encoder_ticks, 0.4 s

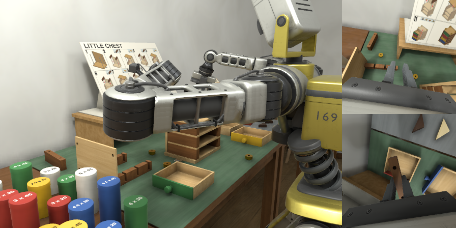R joints 94 57 -84 82 88 -81 -97, 557 -343 135, 30 8 -95, -80 -52 -30, 17. L joints 89 69 -80 138 51 -73 -114, 454 214 174, 76 -9 -64, -12 -99 0, 20. Torso joints 339. Base. Camera -164 826 383, 58 -78 -23, -80 -60 0
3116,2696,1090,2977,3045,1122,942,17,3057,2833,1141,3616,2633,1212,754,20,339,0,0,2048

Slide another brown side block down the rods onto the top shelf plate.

3170,2726,1131,3169,3122,968,868,0,3057,2833,1141,3616,2632,1212,754,20,339,0,0,2048
